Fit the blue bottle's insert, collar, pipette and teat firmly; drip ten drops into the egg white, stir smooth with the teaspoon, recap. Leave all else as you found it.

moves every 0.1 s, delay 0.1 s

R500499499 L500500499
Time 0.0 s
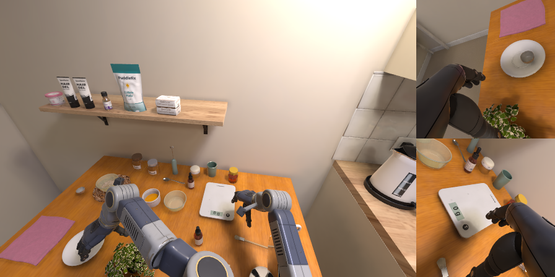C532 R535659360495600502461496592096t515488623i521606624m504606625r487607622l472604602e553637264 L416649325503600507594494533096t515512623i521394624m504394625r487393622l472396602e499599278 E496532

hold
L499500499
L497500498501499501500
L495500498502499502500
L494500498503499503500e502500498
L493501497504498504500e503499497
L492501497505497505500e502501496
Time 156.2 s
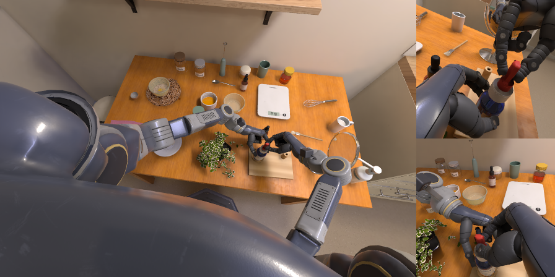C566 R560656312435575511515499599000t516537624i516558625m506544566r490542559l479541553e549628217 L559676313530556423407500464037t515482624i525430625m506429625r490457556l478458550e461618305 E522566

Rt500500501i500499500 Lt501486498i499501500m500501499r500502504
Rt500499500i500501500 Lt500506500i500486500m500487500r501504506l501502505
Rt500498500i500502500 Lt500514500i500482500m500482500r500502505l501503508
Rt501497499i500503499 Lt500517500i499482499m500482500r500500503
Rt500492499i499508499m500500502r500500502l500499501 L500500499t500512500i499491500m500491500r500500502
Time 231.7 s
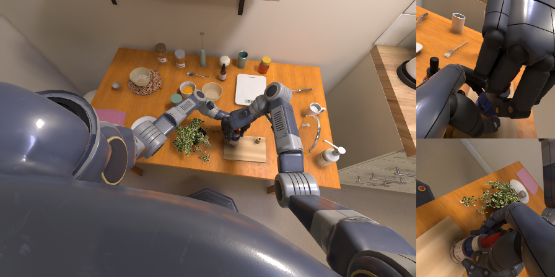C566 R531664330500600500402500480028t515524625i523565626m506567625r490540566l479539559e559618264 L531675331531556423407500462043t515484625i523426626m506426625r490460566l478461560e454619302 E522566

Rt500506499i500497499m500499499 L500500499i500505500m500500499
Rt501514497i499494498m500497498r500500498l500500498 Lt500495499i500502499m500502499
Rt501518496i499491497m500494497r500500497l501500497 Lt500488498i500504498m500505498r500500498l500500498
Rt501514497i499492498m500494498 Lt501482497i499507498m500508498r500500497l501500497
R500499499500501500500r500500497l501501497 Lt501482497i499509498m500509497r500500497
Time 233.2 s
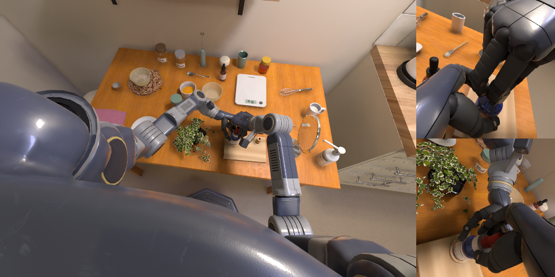C566 R531664331500600499449501586024t515525625i524564626m506565625r490541557l478541551e554629233 L532676331531556423407500462039t516482624i524429625m507428625r490459557l478459552e454619302 E522566

R500500499500544500500
R500500499500543499500r499501499 Lr499499499
R500500499500544499500
R501500499500544499500
R501499499500537500500
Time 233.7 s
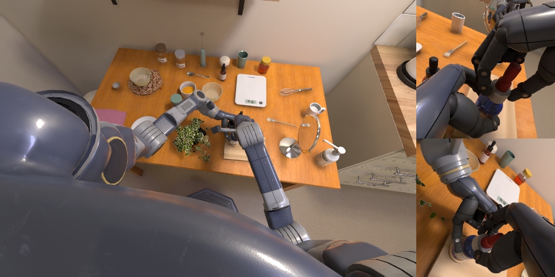C566 R531664331500600500523500597024t515525624i524564626m506565625r490542556l478542551e553629233 L532676331531556423407500463039t516482624i524429625m507428625r490458556l478458551e454619302 E522566

R501499499500528500500
R500499499500516500500
hold
hold
Rt501514497i499491498m500493498 L500499499
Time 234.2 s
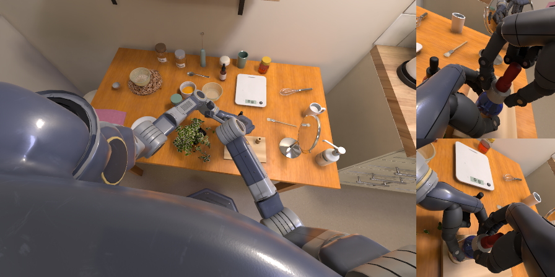C566 R532664331500600500562500579024t516525624i524564626m506565625r489543556l478542551e550628240 L532676331531556423407500463039t516482624i524429625m507428625r490458556l478458551e454619302 E522566

Rt500505499i500497499m500497499
Rt500499500i500501500m500501500
Rt500498500i499502500m500502500
Rt500497500i499503500m500503500
Rt500496500i500504500m500504500
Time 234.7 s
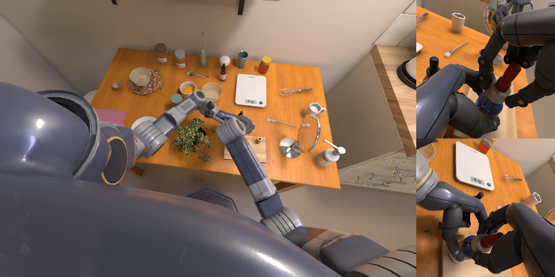C566 R532664331500600500561500579028t516523625i524566626m506567626r489543556l478542551e550628240 L532676331531556423407500462039t516482624i524429625m507428625r490458556l478458551e454619302 E522566

Rt500494500i500510500m500508500r500498503l500499501
Rt500496500r500498506l501498505
Ri500505500r501498506l500498504
Rr500500503l501498504
R500500499500499500500r500500502l501499504
